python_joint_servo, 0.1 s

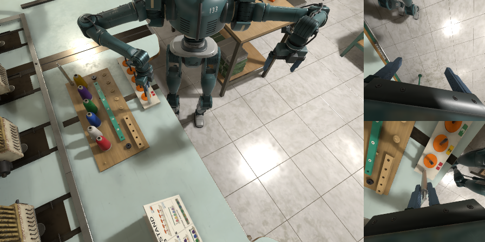R joints 84 66 -92 127 -96 86 167, 352 -252 184, 0 0 -100, -96 27 0, 17. L joints 122 75 -95 112 108 -111 40, 362 359 386, 0 0 -100, 0 100 0, 110. Torso joints 476. Base. Camera 997 -65 1068, -46 1 -89, -4 100 3
right.servo_j([1.474, 1.157, -1.607, 2.225, -1.677, 1.496, 2.915])
right.gripper.move(0.017)
left.servo_j([2.122, 1.306, -1.654, 1.950, 1.885, -1.930, 0.696])
left.gripper.move(0.110)
torso.move(0.476)
base.move(0.000, 0.000, 0.000)

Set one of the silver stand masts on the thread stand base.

right.servo_j([1.470, 1.158, -1.609, 2.224, -1.682, 1.492, 2.913])
right.gripper.move(0.000)
left.servo_j([2.122, 1.305, -1.654, 1.949, 1.885, -1.930, 0.696])
